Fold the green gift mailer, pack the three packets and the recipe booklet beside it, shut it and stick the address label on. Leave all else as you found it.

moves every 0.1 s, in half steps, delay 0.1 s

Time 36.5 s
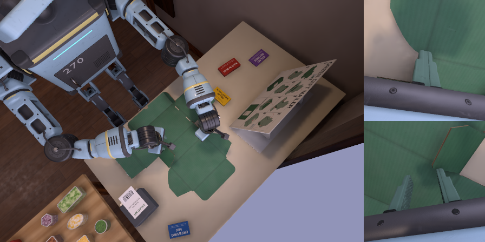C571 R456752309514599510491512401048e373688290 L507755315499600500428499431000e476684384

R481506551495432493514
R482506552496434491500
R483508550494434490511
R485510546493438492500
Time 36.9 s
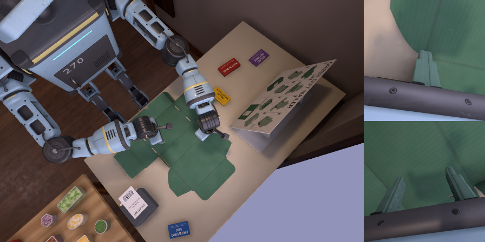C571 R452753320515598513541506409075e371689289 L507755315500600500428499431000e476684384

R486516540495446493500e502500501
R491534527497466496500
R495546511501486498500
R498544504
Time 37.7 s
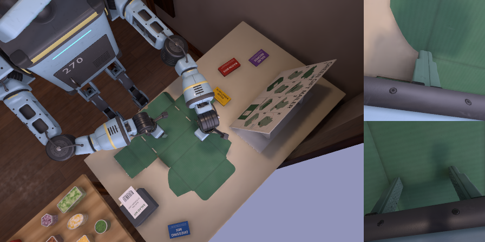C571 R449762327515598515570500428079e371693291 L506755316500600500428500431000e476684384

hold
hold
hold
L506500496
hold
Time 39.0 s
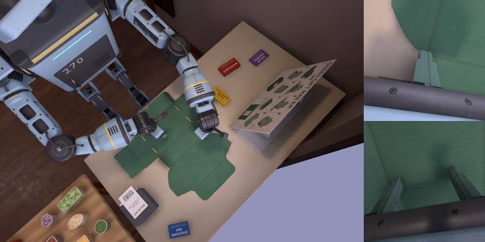C571 R449762327515598515570500428079e371693291 L506756317500600499426500432000e478685387

L486450518490500493500
L475454527490500493500
L468458535491500491500
L463466542491500491500
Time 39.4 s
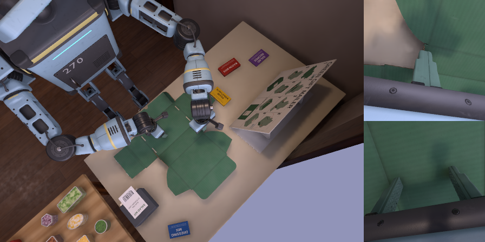C571 R449762327515598515570500429078e371693291 L502745322508599491426500433000e488681401

R501524498 L458478546492500494500
L455494549494500495500
L456504551494500495500e516500556
L456514551497500496500
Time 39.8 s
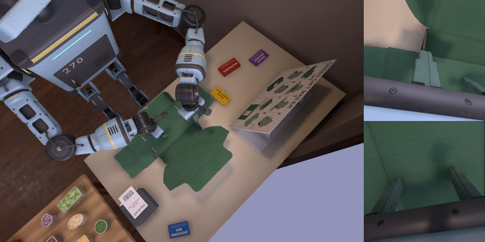C571 R449762327515598515570500429078e371693291 L494739331515597483426500433000e495680416

L457524548500500500500
L464532540
R502522501 L475536532
R504518506500504500500 L485536520
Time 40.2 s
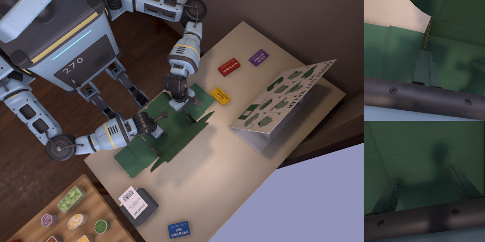C571 R449762327515598515570500429078e371693291 L485742341517597481426500433000e496681425

R503510511500506500500 L496532507
R505498512 L501528503
R498476508499504497464
R480446499494504499500
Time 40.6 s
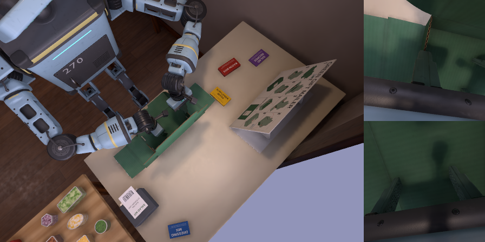C571 R449761329515598514569500427078e372693292 L482744343517597481426499433000e496682427

R459434497489502499460
R449438503488502501461e477462466 L507524499
R443450511487502503466e482466473
R434464520487502504500
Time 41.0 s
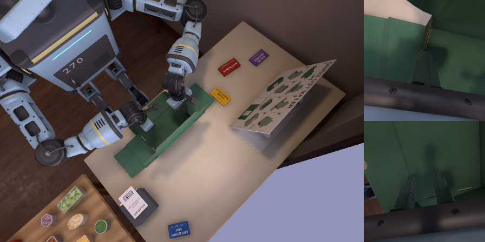C571 R440747330516599506567494426021e367686285 L482744343517597481426499433000e496682427

R427472523484502505486
R425478522484502505500
R426486513487500504500
R425502493487500503500
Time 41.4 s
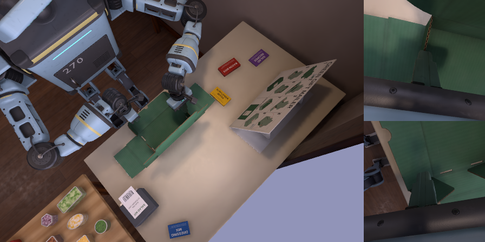C571 R425741334514599495567487427000e364682281 L483744343517597481426499433000e496682427

R435510482489500503500
R466508487
hold
R503504499
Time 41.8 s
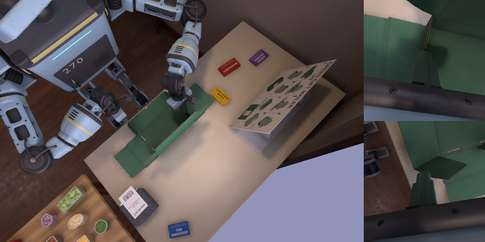C571 R412742332513598488567482428000e358682278 L482744343517597481426499433000e496682427

hold
R503504495 L506524501
R505506482500498500500 L503528504
R510506471 L498530508
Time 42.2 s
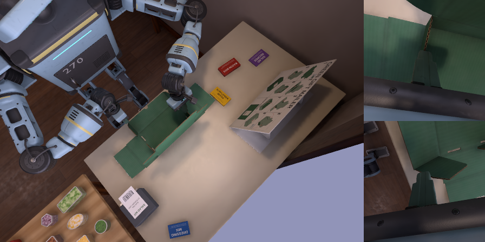C571 R412742332512599488567483428000e357683278 L482744343517597481426499433000e496682427

R524498467e496482494 L497530510
R536490465 L499526506
R543490461
R543498461501500503522 L500518504
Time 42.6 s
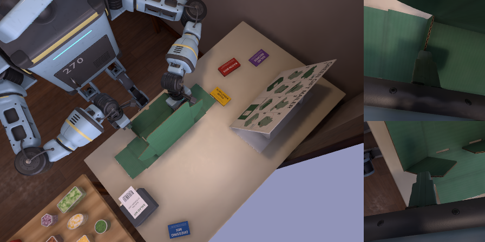C571 R417741324512599488568483428000e356679277 L481746344517597480426499433000e496683429

R544504458504500505500
R543510455508500506540
R536516460509500509539 L501518503
R528520467508500511528
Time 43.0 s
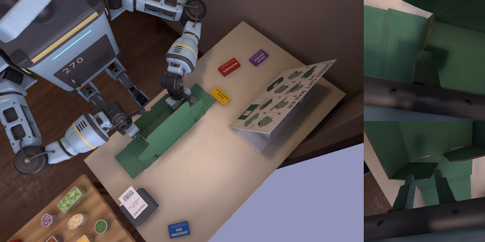C571 R427740315509599492568488428039e358677277 L481746345517597480426499433000e496683429

R523522473509500509500
R519526476507500508500
R518524478504500505500
R514524482503500504500
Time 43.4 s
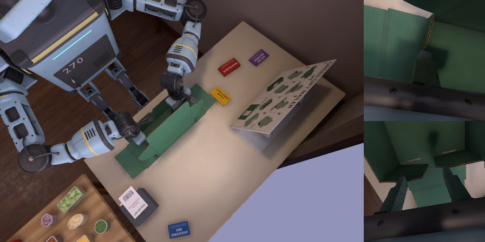C571 R432742310501600499569498428060e361678279 L481746345517597480426499433000e496684429

R507530490501500503500
R501532498
hold
hold
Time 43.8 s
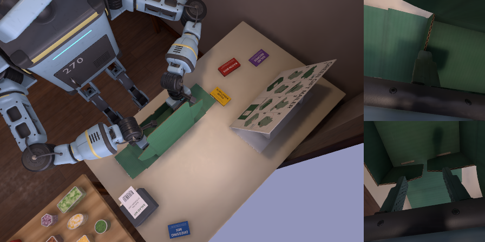C571 R435744307500600501569500427059e363679280 L481746345517597480426499433000e496683429

R495526504
R497526501
R497524501
R495522504 L503512504
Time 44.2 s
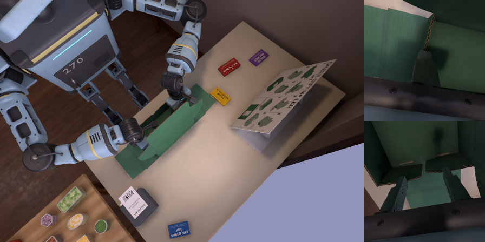C571 R435744307500600501569500427059e363679280 L481746345517597480426499433000e496683429

L511492514510498507500
L524472528516498513500
L538472540519498516500
L546494555521498520500e508476529
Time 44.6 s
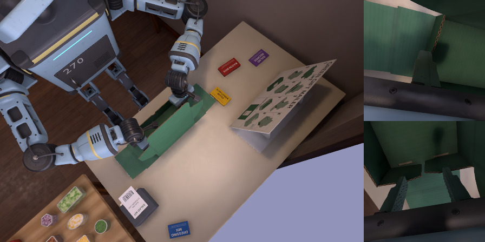C571 R436745306500600500569500427060e363679280 L484742349511599488427500432000e497681430

L554512561518498518500
L560524562512498511500
L565538565
L569542567
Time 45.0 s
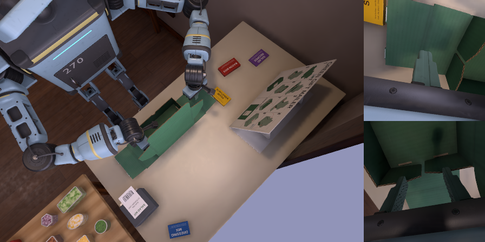C571 R436745306501600500569500427059e363679280 L497746363500600500428500431000e498678438

L569546567
L565542562
L541526539
hold
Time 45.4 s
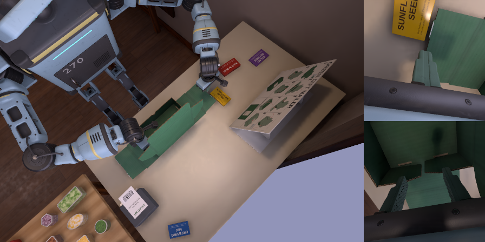C571 R436745306501600500569500427059e363679280 L511755377500600500428500431000e497679449

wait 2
L500502500
hold
L499502502
L497502501
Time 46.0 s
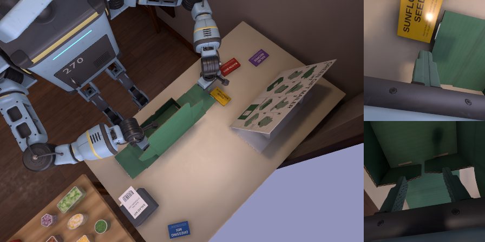C571 R436745306501600500569500427059e363679280 L511755377500600500428500431000e497679450

L497502501
hold
hold
L500528504e499504497
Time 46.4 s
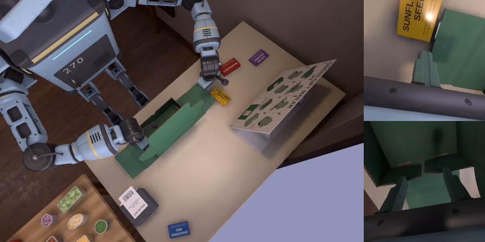C571 R436745306501600500569500427059e363679280 L511755377500600500428500431000e497679451

L498552508500502500500e498512495
L494538504
L489506495
L487474486495500506500
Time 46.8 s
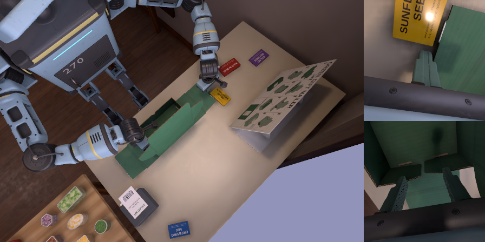C571 R436745306501600500569500427059e363679280 L510762378500600500427500432000e496681450

L482456482486500513500
L472452472482500518500
L459456461480500521500
L450476449480500521500
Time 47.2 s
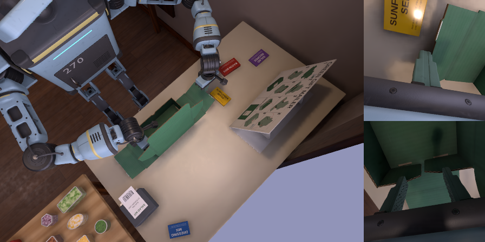C571 R435745307500600500569500427059e363679280 L506753374490599490428486432000e496678453

L446498447481500519510
L458506460485500517500
L475498474488500514530
L480480478
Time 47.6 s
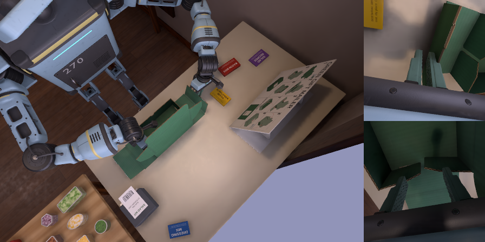C571 R435745307501600500569499427060e363679280 L497751366478595478431469435016e496680452

L476466476495500504528
L472464472
L469468468499500502524e506488480
L465478464
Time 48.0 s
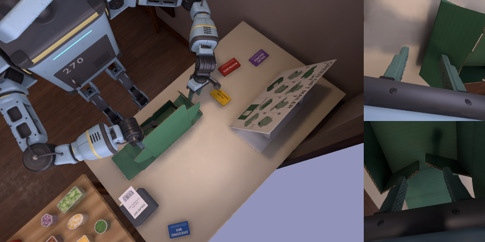C571 R435745307501600500569499427060e363679280 L492745361475594476432466436058e496680451

L460490459500500500511
L457506457
L458516456500500500495
L462520460
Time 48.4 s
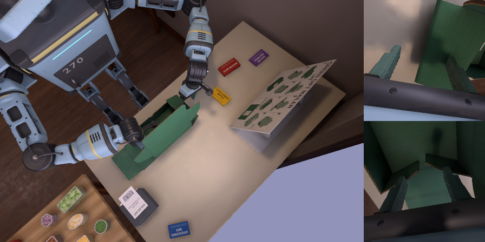C571 R435745307501600500569499427060e363679280 L483743353475594476431466436075e497680444

L467520467501500498486
L476514476502498496500
L486510484502498492492
L492510489500498487500
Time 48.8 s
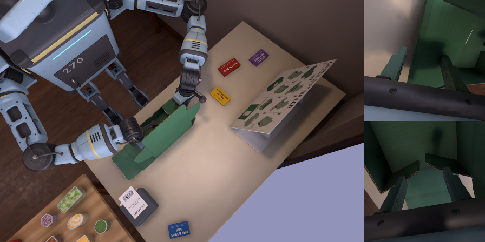C571 R435745307501600500569500427060e363679280 L476746346477594476431467435050e496683436

L496518494500496482497
L498528495498496477500
L503536495499494470496
L505544496498494465500e497512485
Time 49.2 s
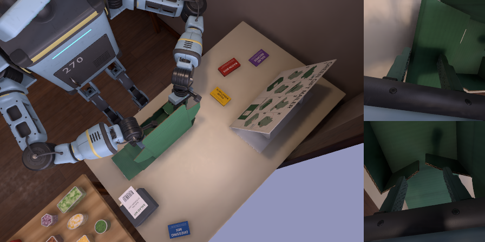C571 R435745307501600499568499427060e363679280 L476745345492596473429476434044e496683435

L511554497497494462493
L514564498496492460500
R505504494502500501500 L505504494501500503500
L505506494505502512500
